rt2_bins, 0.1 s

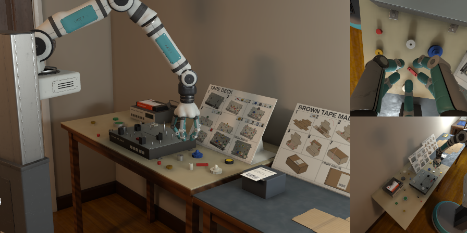R 470 -400 918, 0 1 -100, 53 -85 -1, 38, tips 0 -27 147, 26 -8 147, 16 22 146, -15 22 147, -25 -9 146. Base. Camera -980 -1398 1484, 78 57 -26, 59 -81 0

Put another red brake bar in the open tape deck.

0 128 119 127 128 128 135 194 128 128 128 128 128 128 128 128 128 128 128 128 128 128 128 128 128 128
